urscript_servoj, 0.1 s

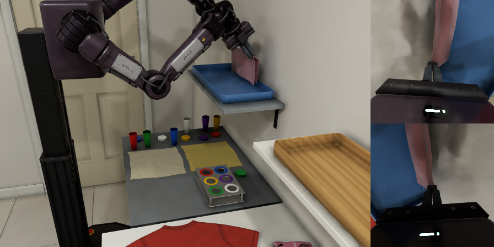R joints 48 -5 -10 87 -17 -97 -65, 697 -103 530, 62 3 -79, 79 4 62, 2. L joints 121 20 -117 81 -61 -3 65, 688 103 531, 62 3 -79, -78 -3 -62, 3. Torso joints 930. Base. Camera 224 -1253 797, 16 89 -42, 98 -18 -1
servoj([0.8301, -0.0917, -0.1673, 1.5117, -0.2991, -1.6860, -1.1310]) # right
rq_move(249) # right
servoj([2.1178, 0.3433, -2.0464, 1.4205, -1.0670, -0.0553, 1.1282]) # left
rq_move(249) # left
set_torso([0.930])
set_base([0.000, 0.000, 0.0000])

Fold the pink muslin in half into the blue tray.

rq_move(248) # right
set_base([0.000, 0.000, 0.0002])
